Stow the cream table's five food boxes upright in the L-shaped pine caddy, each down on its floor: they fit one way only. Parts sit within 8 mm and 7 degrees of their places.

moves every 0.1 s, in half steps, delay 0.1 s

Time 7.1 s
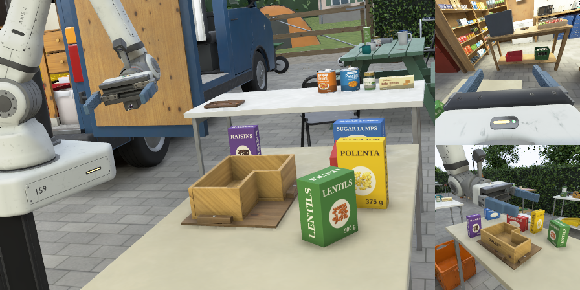C514 R443539515487516402402509515110e412445573

hold
B500500503
B500500511
B500500525
B500500540
R501500502 B500500554
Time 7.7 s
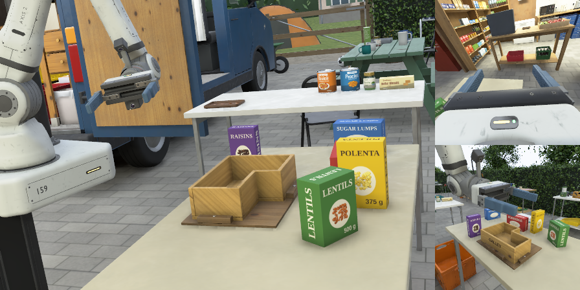C514 R446539518490516402401509511110e412445574

R501500502 B501501568
B501501581
R502500503 B501502591
B501502599
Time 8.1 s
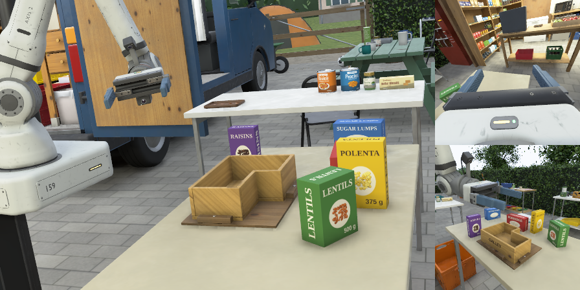C514 R454539532506516402400509496110e412446583

B502504606
R501500502500498500500 B503504609
B501503609
R493498498 B502506607
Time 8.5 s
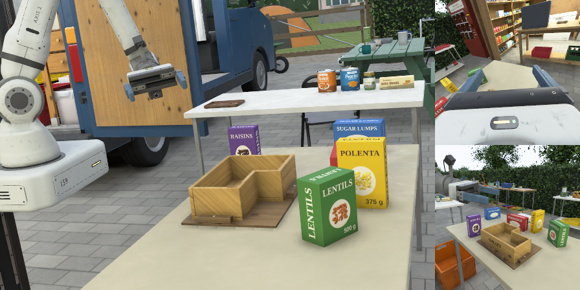C514 R463539553527516405404509474110e411445591

B504509595
B499503578
R492496486 B497504574
B498508564
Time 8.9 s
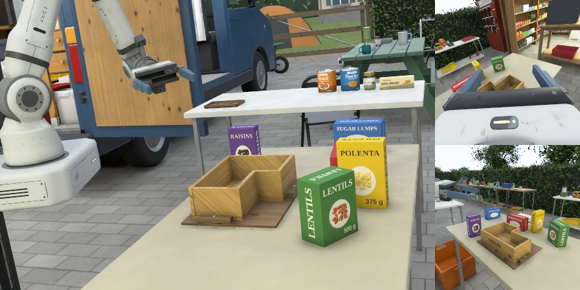C514 R467539577548517414412510453110e408446604

B497507558
R496498495500502500500 B498507550
B500509536
B501509522
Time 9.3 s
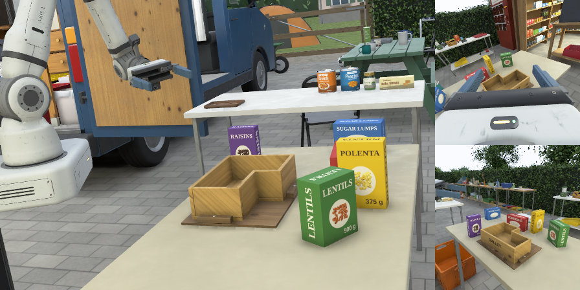C514 R466539589557516420418509443110e404445609

R502502499 B506508518
B516509521
B528509524
B537507521
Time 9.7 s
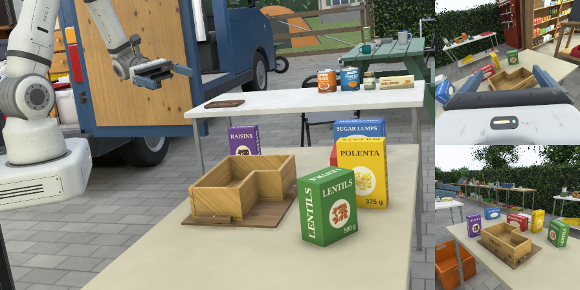C514 R469539599563516424423509437110e404445613

B543505524
B548506531
B549505537
B547505539
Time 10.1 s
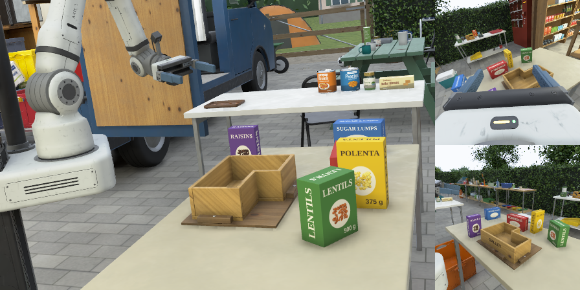C514 R485539613570516430429509430110e418445621

B543506537
B537507531
B528507521
B518508509
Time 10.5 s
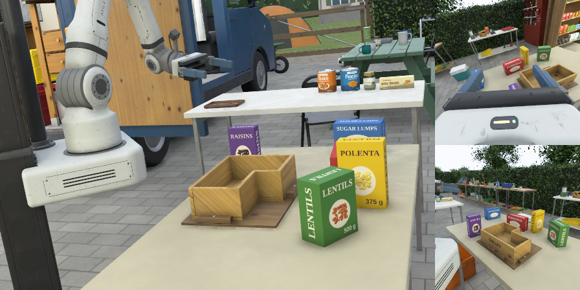C514 R499539630578516440438509422110e433446631

R499498498
hold
hold
hold
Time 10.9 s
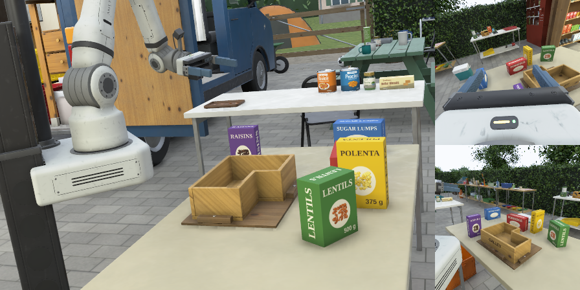C514 R500539630578516440438509422110e434445631

hold
B500500500
hold
hold
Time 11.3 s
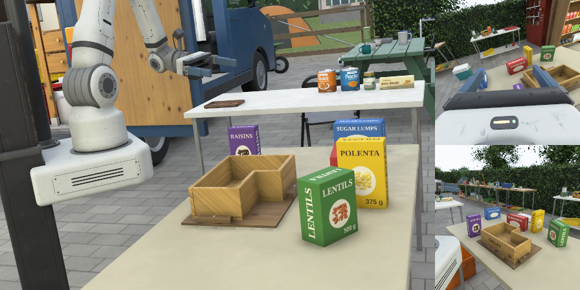C514 R500539630578516440438509422110e434445631

Re495504491
R500498500
Re489508483
Re488510481
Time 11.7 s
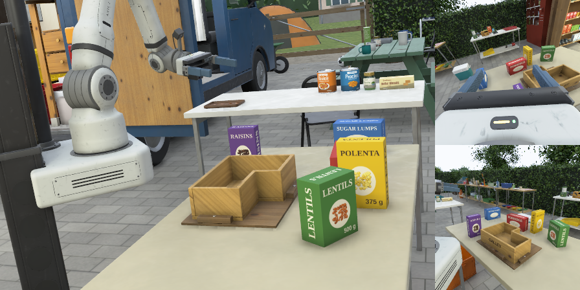C514 R500539630578516440438509422110e434446630

Re487514477
Re487514477
Re486516475
Re486518475
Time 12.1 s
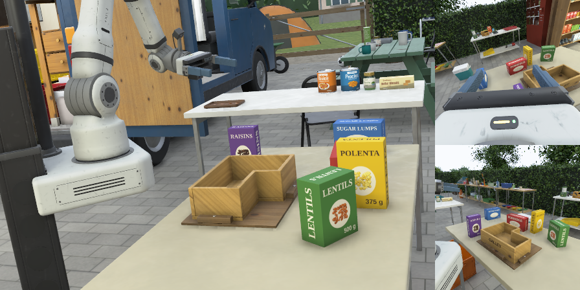C514 R500539630578517440438509422110e430450624

Re484520472
Re482522471
Re481524469
Re480528468
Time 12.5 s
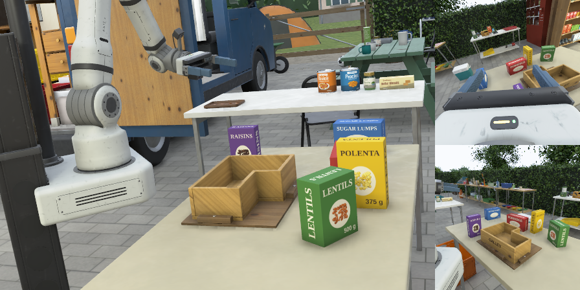C514 R500539630578516440438509422110e427453620

Re480530468
Re480532468
Re480534468
Re481536469
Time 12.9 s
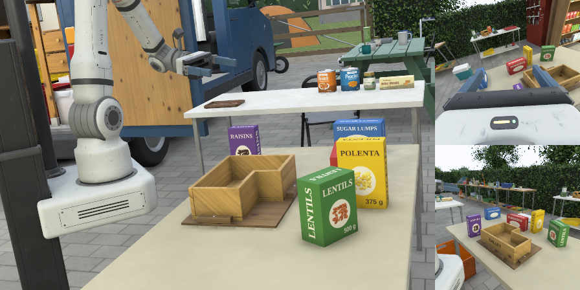C514 R500539630578517440438509422110e423459613

Re481536469
Re482536471
Re484536472
Re485538474
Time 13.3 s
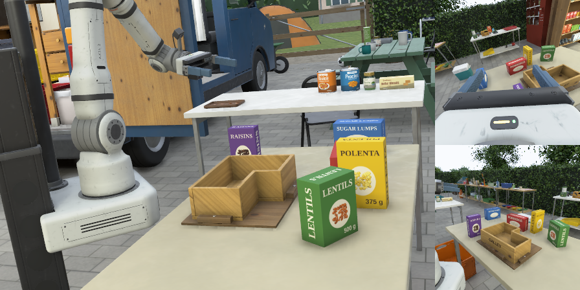C514 R500539630578517440438509422110e419467606

Re485538474
Re486538475
Re487538477
R501500502e488540479
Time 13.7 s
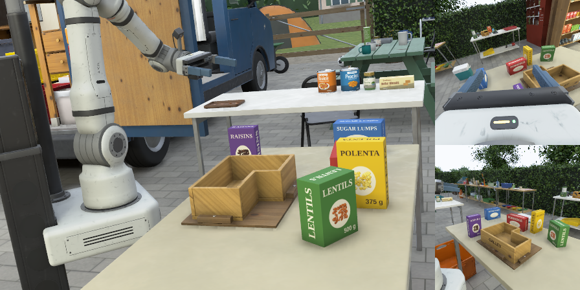C514 R500539630578517440438509422110e416476600

Re488542479
Re488542479
Re488542481
Re488542481
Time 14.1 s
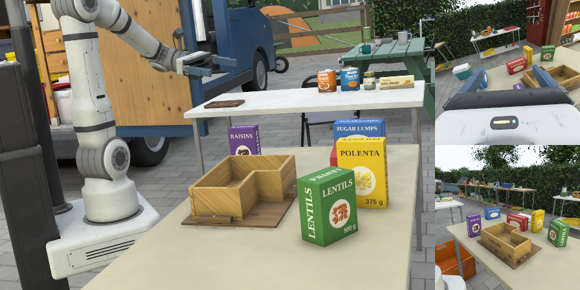C514 R500539630578516440438509422110e412487595

Re489542483
Re491542485
R500500500e491542485
Re492542486
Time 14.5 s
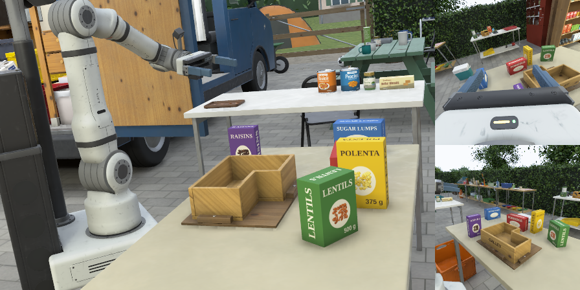C514 R500539630578517440438509422110e411494592

Re493542488
Re493540488
R500500500e495534491
Re495528494
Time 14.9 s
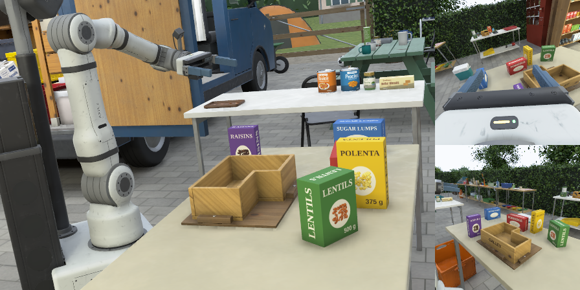C514 R500539630578516440438509422110e409505589

Re496524495
Re496522495
Re498520497
R500502500
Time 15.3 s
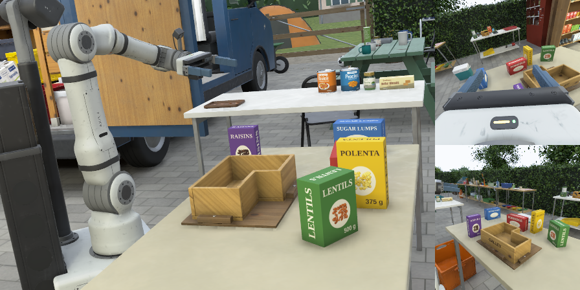C514 R500539630578516440438509422110e408509588

Re498512497
hold
hold
Re499506498
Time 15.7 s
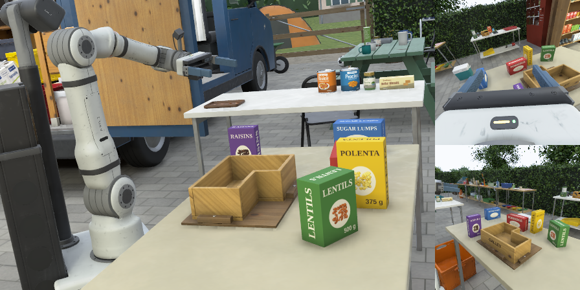C514 R500539630578516440438509422110e408511587

hold
hold
hold
hold
R513506490502506503480
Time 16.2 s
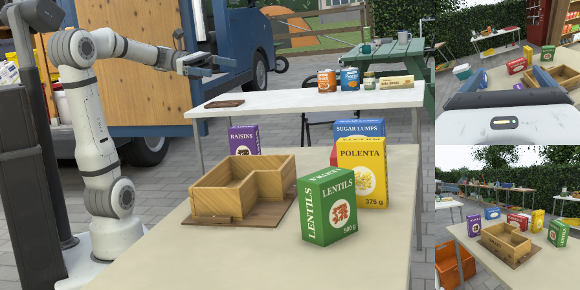C514 R500539630578516440438509422110e408512587

R528510478505512506500
R551516465509520511500
R565520457511526514500
R574524452511528514500
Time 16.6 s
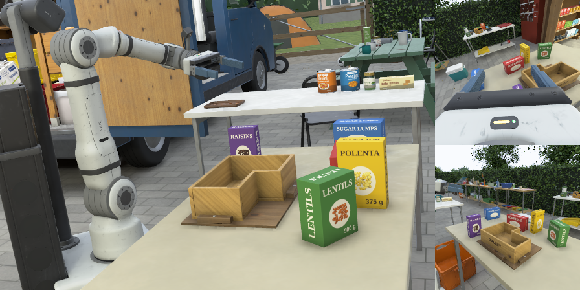C514 R508542625569524432429509430093e412512594

R571524448513530513500
R565526444515530513500
R560528443515530513500
R547528440516530511500
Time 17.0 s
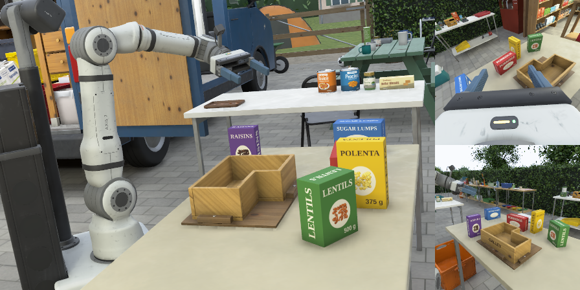C514 R522546615552536423416507446090e420512601

R537528441515528509500
R541528442516528508500
R554530445517530509500
R561532448519530508500
